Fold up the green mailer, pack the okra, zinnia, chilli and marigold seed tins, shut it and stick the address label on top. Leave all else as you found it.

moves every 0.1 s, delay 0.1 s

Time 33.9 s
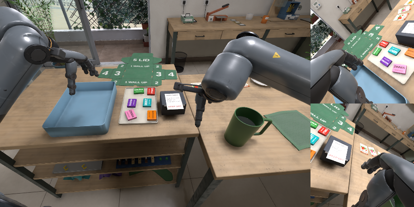C543 R539589337500600500529500596096t517487622i529606624m506607625r482607621e611551272 L438573357499600500470500405096t517513622i529394623m506393625r482393621e387582279 E517543

hold
E509500
E531499
E562499
E596498
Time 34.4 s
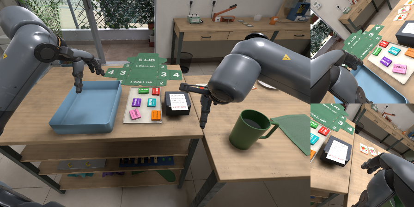C543 R546589335500600500536500593096t517487622i529606624m506607625r482607621e613551264 L447573361499600500464500407096t517513622i529394623m506393625r482393621e391582286 E521543

E623497
E640497
E644497
E636497
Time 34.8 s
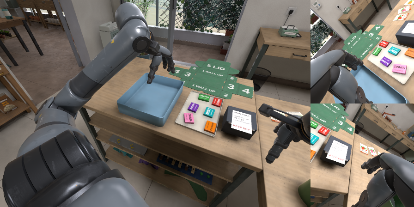C542 R592589299500600500577500564096t517487622i529606624m506607625r482607621e615551205 L518573371499600500423500436096t517513622i529394623m506393625r482393621e433582333 E550542

E614497
E584498
hold
hold
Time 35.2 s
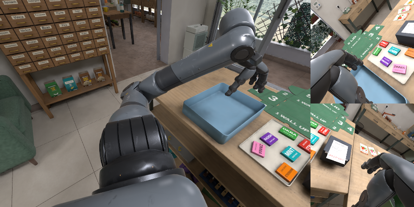C542 R613590250500600500598500522096t517487622i529606624m506607625r482607621e591551155 L580573347500600501402500479096t517513622i529394623m506393625r482393621e487583353 E578541

hold
hold
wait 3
E497500
E482502
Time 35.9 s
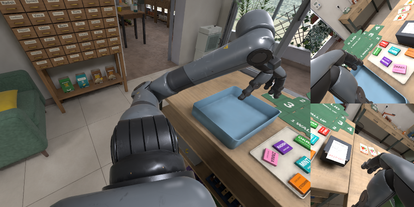C542 R614590244500600500599500517096t517487622i529606624m506607625r482607621e588551151 L586573343500600501401500483096t517513622i529394623m506393625r482393621e493583353 E580541

E455504
E423507
E391510
E366512
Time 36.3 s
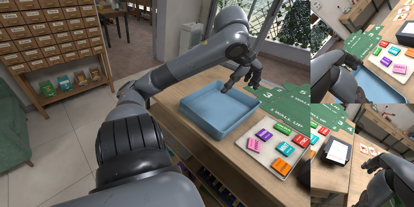C542 R610589261500600500595500532096t517487622i529606624m506607625r482607621e599551165 L567573355500600501405500469096t517513622i529394623m506393625r482393621e474582351 E571542

E350514
E342515
E345514
E358513
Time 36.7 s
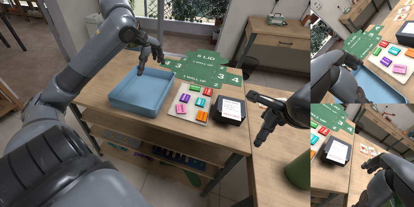C546 R573588319500600500560500580096t517487622i529606624m506607625r482607621e618550233 L485572371499600500440500420096t517513622i529394623m506393625r482393621e410581315 E537545

E382511
E411508
E446505
hold
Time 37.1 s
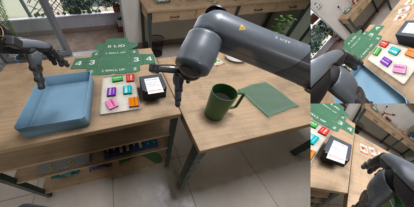C549 R517587344500600500509500600096t517487622i529606624m506607625r482607621e600549294 L414571343499600500490500400096t517513622i529394623m506393625r482393621e380580256 E505548

hold
hold
hold
hold
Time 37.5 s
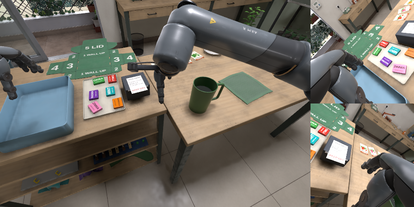C549 R506587345500600500500500600096t517487622i529606624m506607625r482607621e594549303 L404571334499600500500500400096t517513622i529394623m506393625r482393621e378580245 E500549

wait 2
B500500503
B500500510
B500500519
B500500528
L498500499 B500500535
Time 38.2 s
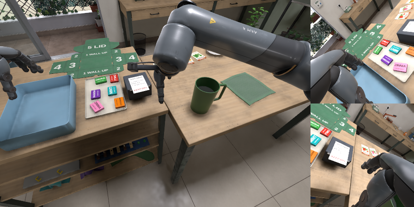C549 R506587345500600500500500600096t517487622i529606624m506607625r482607621e592549304 L404571334499600500500500400096t517513622i529394623m506393625r482393621e377580243 E500549

R499500500 B500500542
R499500500 B500500549
B500500555
B500500560
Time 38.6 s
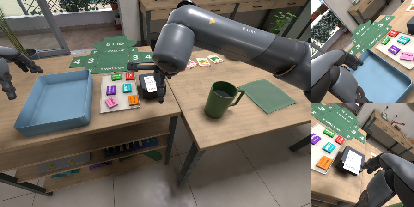C549 R506587345500600500500500600096t517487622i529606624m506607625r482607621e593549303 L403571334499600500500500400096t517513622i529394623m506393625r482393621e378580244 E500549

R499499499 L499500499 B500500565
B500500570
B500500575
R499500500 B500500578
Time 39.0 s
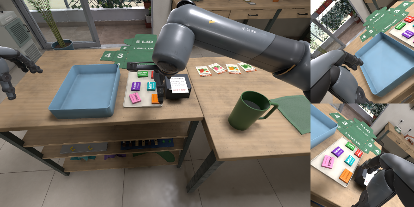C549 R506587345500600500500500600096t517487622i529606624m506607625r482607621e593549303 L403571334499600500500500400096t517513622i529394623m506393625r482393621e378580244 E500549

B500500582
L500500499 B500500583
B500500585
B500500586
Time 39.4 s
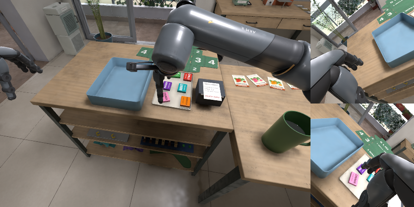C549 R506587345500600500500500600096t517487622i529606624m506607625r482607621e590549306 L403571334499600500500500400096t517513622i529394623m506393625r482393621e377580240 E500549

B500500585
B500500584
B500500583
B500500581
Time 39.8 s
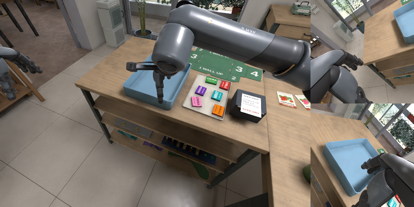C549 R506587345500600500500500600096t517487622i529606624m506607625r482607621e590549306 L403571334499600500500500400096t517513622i529394623m506393625r482393621e377580240 E500549

B500500577
B500500574
B500500569
B500500564
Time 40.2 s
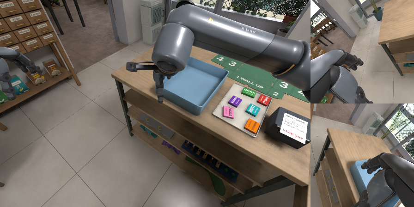C549 R506587345500600500500500600096t517487622i529606624m506607625r482607621e591549306 L403571334499600500500500400096t517513622i529394623m506393625r482393621e377580241 E500549

B500500557
B500500552
R501500500 L501499501 B500500544
B500500537
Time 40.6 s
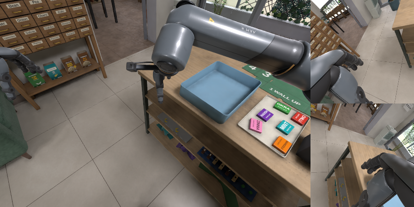C549 R506587345500600500500500600096t517487622i529606624m506607625r482607621e592549305 L403571334499600500500500400096t517513622i529394623m506393625r482393621e378580243 E500549

R502500500 B500500530
L501500500 B500500523
L501500500 B500500515
R501500499 L502500500 B500500507
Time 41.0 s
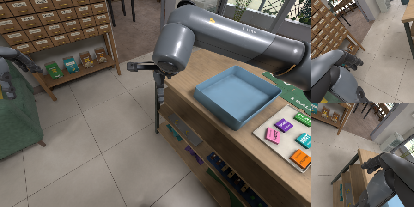C549 R506587345500600500500500600096t517487622i529606624m506607625r482607621e593549303 L403571334499600500500500400096t517513622i529394623m506393625r482393621e378580245 E500549

B502500503
R501500500 B508500504
L500500501 B516500509
B523500514
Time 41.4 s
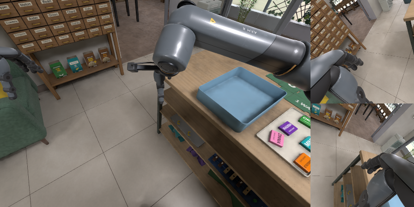C549 R506587345500600500500500600096t517487622i529606624m506607625r482607621e593549304 L404571334499600500500500400096t517513622i529394623m506393625r482393621e378580245 E500549

B530501519
B537501523
L499500500 B543501526
R499500501 B549501527
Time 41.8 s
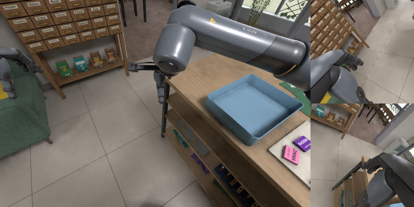C549 R506587345500600500500500600096t517487622i529606624m506607625r482607621e593549307 L404571334499600500500500400096t517513622i529394623m506393625r482393621e378580246 E500549

B555502531
B560502535
B563502537
B567502538
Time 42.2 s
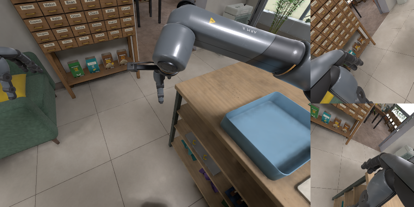C549 R506587345500600500500500600096t517487622i529606624m506607625r482607621e592549308 L403571334499600500500500400096t517513622i529394623m506393625r482393621e377580246 E500549

B569503541
L500500500 B571503542
B572503541
B572503540
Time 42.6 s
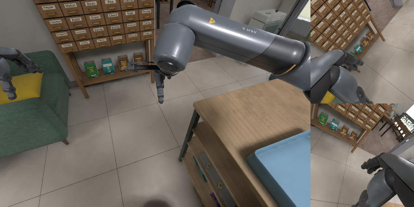C549 R506587345500600500500500600096t517487622i529606624m506607625r482607621e592549309 L403571334499600500500500400096t517513622i529394623m506393625r482393621e377580247 E500549

B572503542
B572503542
B570503540
B567503539
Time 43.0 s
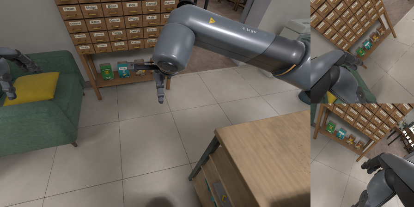C549 R506587345500600500500500600096t517487622i529606624m506607625r482607621e593549303 L403571334499600500500500400096t517513622i529394623m506393625r482393621e378580244 E500549

B564503536
B560502534
B555502530
B550502528
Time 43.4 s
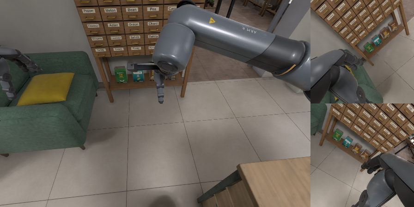C549 R506587345500600500500500600096t517487622i529606624m506607625r482607621e592549307 L403571334499600500500500400096t517513622i529394623m506393625r482393621e378580246 E500549

B544502525
B537501520
L500499498 B531501516
R502499498 L501499499 B524501513
